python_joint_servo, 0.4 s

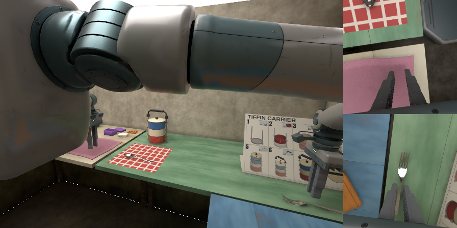R joints 58 84 -81 76 92 -68 83, 441 -745 62, 0 0 -100, 100 -3 0, 15. L joints 73 52 -94 117 -108 80 -24, 506 264 63, 0 0 -100, -100 2 0, 25. Torso joints 745. Base. Camera -157 -401 437, 93 28 -22, 29 -96 2
right.servo_j([1.020, 1.472, -1.407, 1.327, 1.613, -1.182, 1.442])
right.gripper.move(0.015)
left.servo_j([1.269, 0.903, -1.636, 2.040, -1.881, 1.390, -0.422])
left.gripper.move(0.025)
torso.move(0.745)
base.move(0.000, 0.000, 0.000)

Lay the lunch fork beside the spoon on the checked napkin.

right.servo_j([0.971, 1.422, -1.435, 1.247, 1.638, -1.109, 1.402])
right.gripper.move(0.028)
